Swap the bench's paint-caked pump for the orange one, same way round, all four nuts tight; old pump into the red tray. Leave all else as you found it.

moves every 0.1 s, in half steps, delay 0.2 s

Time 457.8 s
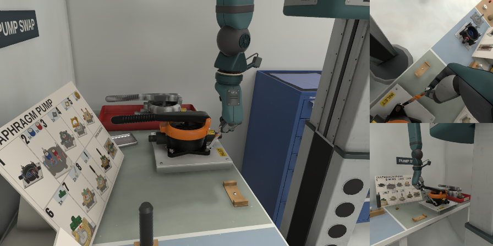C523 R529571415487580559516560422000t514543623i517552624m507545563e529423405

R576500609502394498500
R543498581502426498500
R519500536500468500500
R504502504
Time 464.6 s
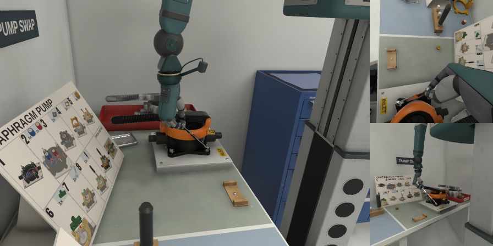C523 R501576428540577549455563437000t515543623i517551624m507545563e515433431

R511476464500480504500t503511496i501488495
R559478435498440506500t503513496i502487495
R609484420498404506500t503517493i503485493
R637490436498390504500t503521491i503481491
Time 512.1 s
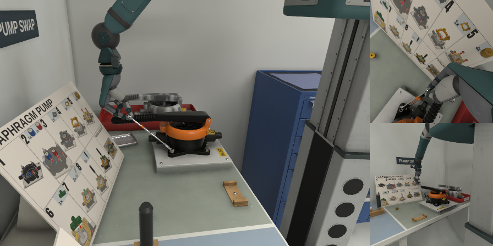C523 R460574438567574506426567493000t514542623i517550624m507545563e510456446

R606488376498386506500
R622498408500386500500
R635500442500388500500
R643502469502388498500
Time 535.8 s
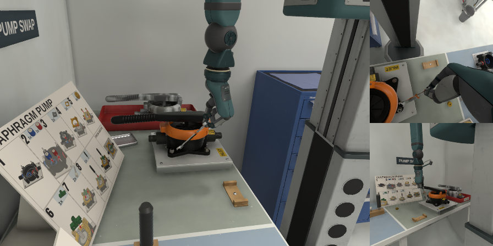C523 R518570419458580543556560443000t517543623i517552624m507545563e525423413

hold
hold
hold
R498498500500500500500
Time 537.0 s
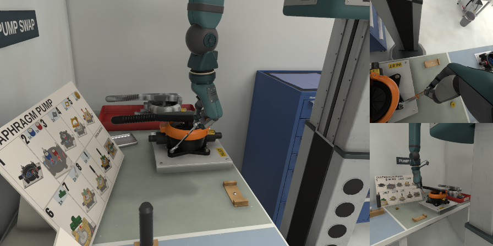C523 R511572420464582546563557447000t517543623i517552624m507545563e523425415

R451512471504548504500
R413516460506574504500
R387516470506596508500
R374514494504608510500
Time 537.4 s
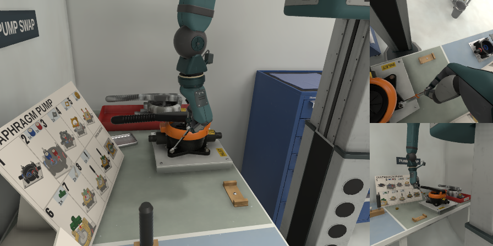C523 R504573416475580555548559435000t517543623i517552624m507545563e522428415

R372512524504614510500
R381510552504616508500
R393512574506616504500
R412512594506616502500
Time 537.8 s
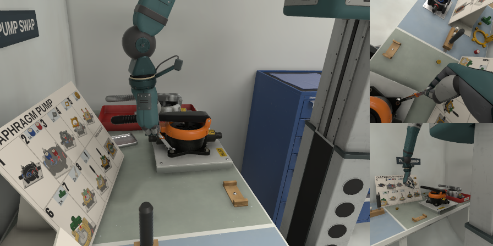C523 R480574415518577561488563423000t517543623i517552624m507545563e516440421

R436508609506616502500
R462506615506610504500
R485502578504572504500
R498500524502524502500
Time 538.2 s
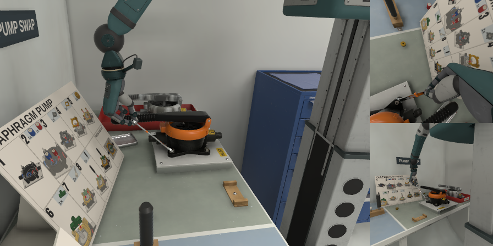C523 R464575433558576531436566460000t516543623i517552624m507545563e511451437

R496492490
R490482478500492500500
R507472440498458506500
R546472393496416512500
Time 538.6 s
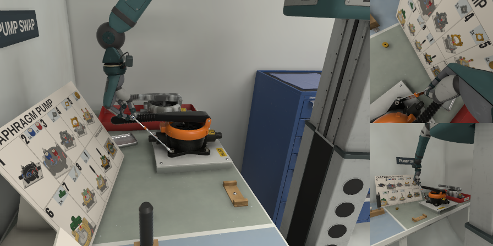C523 R463574438562576520429565474000t517543623i517552624m507545563e510452444

R584482371498392510500
R606492386500388504500
R621500416502388500500
R631500450502388498500
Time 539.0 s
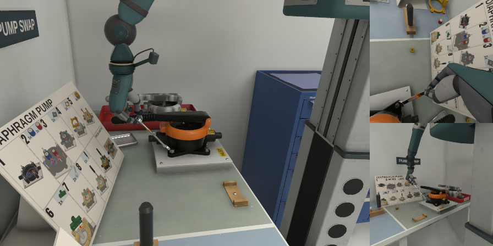C523 R470570422541580544446560441000t517543623i517552624m507545563e513440431

R640500480502388498500
R642500508502388500500
R637500538502388500500
R619500562502392498500
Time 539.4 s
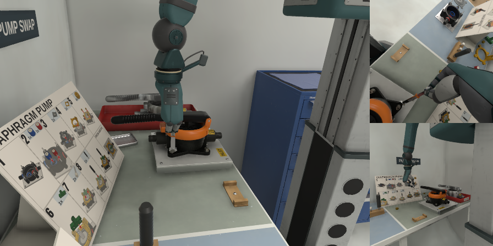C523 R498570410490580559513560421000t517543623i517552624m507545563e521429415

R571498549502430498500
R526500522502472498500t502527486
R502500500
hold
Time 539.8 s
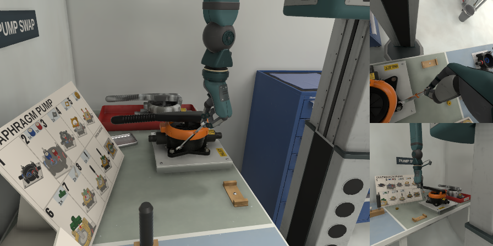C523 R517570419457580542557560444000t517543623i517552624m507545563e525422413

R500500500
hold
R500500502
hold
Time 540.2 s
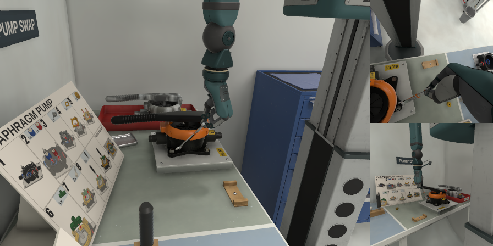C523 R517570419458580543557560444000t517543623i517552624m507545563e525423413

R502500502500500502500
hold
hold
hold
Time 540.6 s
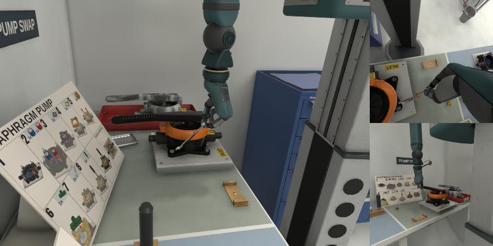C523 R517570419457580542557560444000t517543623i517552624m507545563e525423413

R476502500506498490500
R456504503510496482500
R458510507508498486500
R474512508502500494500
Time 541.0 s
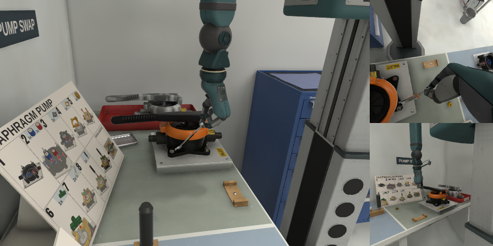C523 R514570419460581544560559446000t517543623i517552624m507545563e524423413

R484510498502510500500
R480508486502522502500
R449512471504550504500
R413516460506576506500
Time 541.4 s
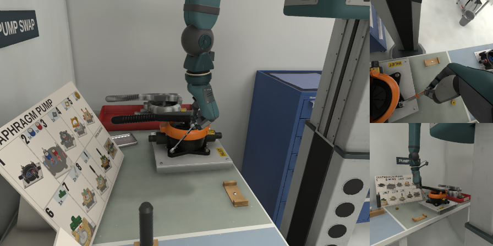C523 R509572419466581547561557445000t517543623i517552624m507545563e522426416

R385518470506598508500
R374514496504610510500
R374510526504616510500
R381510554504616506500
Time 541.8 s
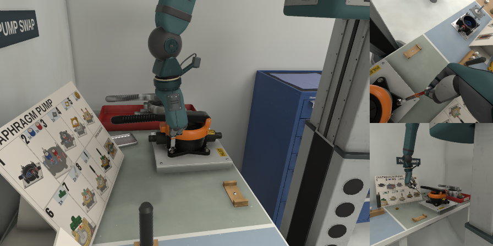C523 R492574413495578562520562424000t516543623i517552624m507545563e520433416

R397508578504616504500
R418508593506616504500
R438508609506616502500
R464506611504606502500
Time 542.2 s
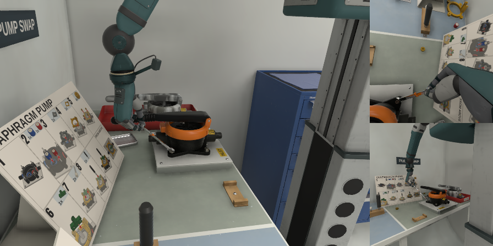C523 R470575424541577550457564437000t516543623i517552624m507545563e513446429

R485504572502566502500
R498498520502522502500
R496490490
R492478476500490502500
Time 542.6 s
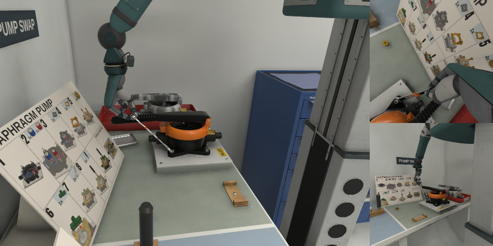C523 R463575440562576520429565474000t516543623i517552624m507545563e510451445

R509472432498452506500
R546474389496412510500
R582484373498392508500
R606492388500388504500
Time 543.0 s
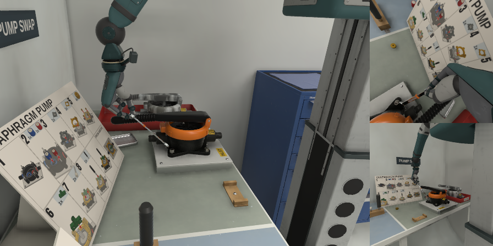C523 R464571431554578532434562458000t516543623i517552624m507545563e511447440

R621498422500388500500
R635498456500386500500
R638500484500388498500
R640500508502388498500
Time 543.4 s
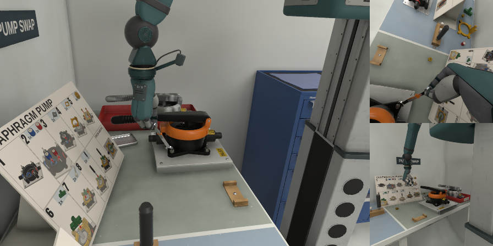C523 R485570412512580559483560422000t516543623i517552624m507545563e517434422

R633502536502388498500
R617502558502394500500
R571500549500432500500
hold
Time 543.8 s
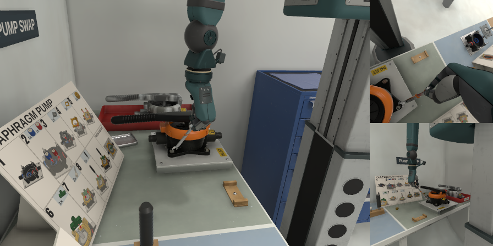C523 R511570415466580550545560434000t516543623i517552624m507545563e524424413

hold
R496500496502502498500
hold
hold
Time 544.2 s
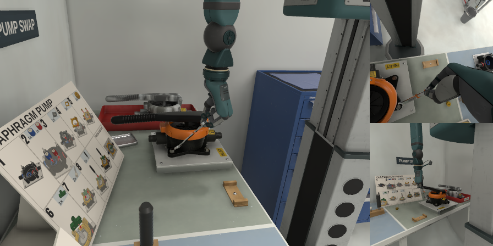C523 R517570419456580542557560445000t516543623i517552624m507545563e525422413

R480504502506500490500
R462510503510500482500
R464514505508500486500
R476514506502502494500
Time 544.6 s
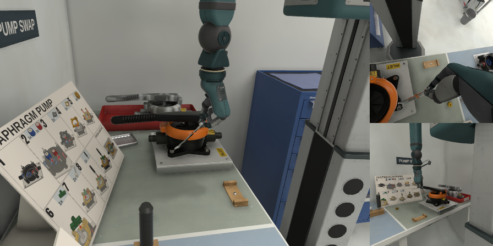C523 R514570419460581544560559446000t516543623i517552624m507545563e524423414

R484510498502510500500
R478506486502524502500
R449508467504550504500
R413512460506576504500
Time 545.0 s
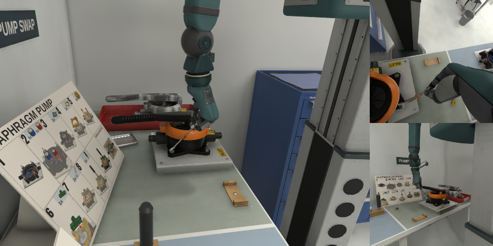C523 R510573420465581547561557446000t516543623i517552624m507545563e522427416

R387514470506596506500
R372510494504610510500
R372506524504614510500
R381504550504614508500
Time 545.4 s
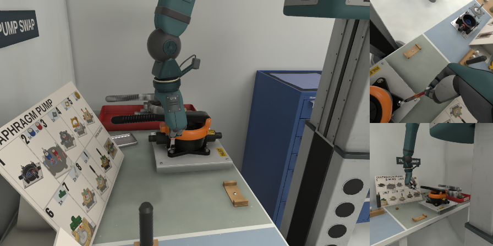C523 R492575413496578562520562424000t516543623i517552624m507545563e519434416

R395504574504614504500
R414504592506614504500
R436504607506614504500
R460502609504604504500
